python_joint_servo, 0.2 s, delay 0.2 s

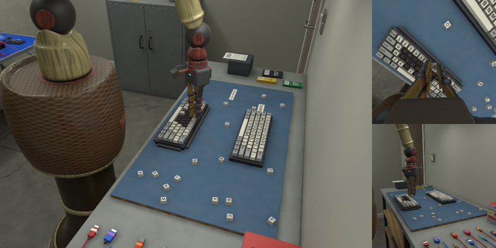R joints -4 14 39 107 -1 19 -27, 471 33 82, 0 -1 -100, 54 -84 1, 14. Torso joints 328. Base. Camera 531 -876 657, -9 82 -57, 99 11 0
arm.servo_j([-0.077, 0.246, 0.685, 1.868, -0.016, 0.336, -0.474])
arm.gripper.move(0.014)
torso.move(0.328)
base.move(0.000, 0.000, 0.000)

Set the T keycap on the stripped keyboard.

arm.servo_j([-0.157, 0.232, 0.707, 1.895, 0.016, 0.300, -1.109])
arm.gripper.move(0.009)
